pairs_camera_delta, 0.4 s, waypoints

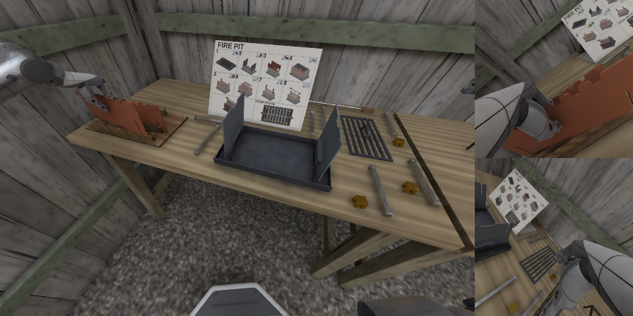R 516 -109 325, 0 69 72, -7 -72 69, 104, tips 9 -10 133, 25 112 135, 7 113 135, -11 113 131. L -459 -179 603, 3 62 79, -32 75 -58, 0, tips 17 -43 134, 27 -54 136, 7 -59 136, -11 -75 133. Base. Camera 425, 0 -69 -72

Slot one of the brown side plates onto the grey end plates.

R: position x=+0 y=+0 z=+0 rotation rx=+0.1 ry=+0.0 rz=+0.0 | L: position x=+18 y=-100 z=-114 thumb thumb_x=+6 thumb_y=-29 thumb_z=-14 index index_x=-7 index_y=+18 index_z=-9 middle middle_x=-2 middle_y=+9 middle_z=-5 ring ring_x=+0 ring_y=+0 ring_z=+0 | base forward=+0 left=+0 turn_left=+0.0
